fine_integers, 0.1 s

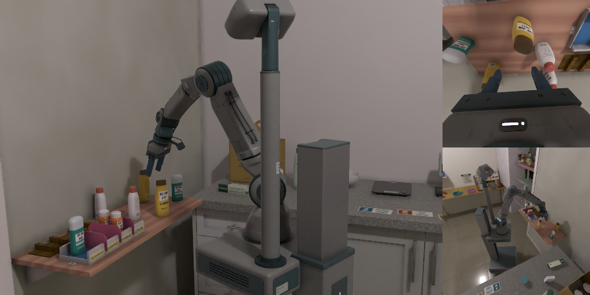R 601 52 1106, 34 9 -94, -41 91 -6, 66. Base. Camera -866 1088 1501, 71 -68 -17, -69 -72 -2
60060,5220,110588,-5979,27191,190,6575,0,0,0

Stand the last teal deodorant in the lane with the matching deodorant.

61726,1197,109959,-3724,27078,-54,6575,-2,1,0
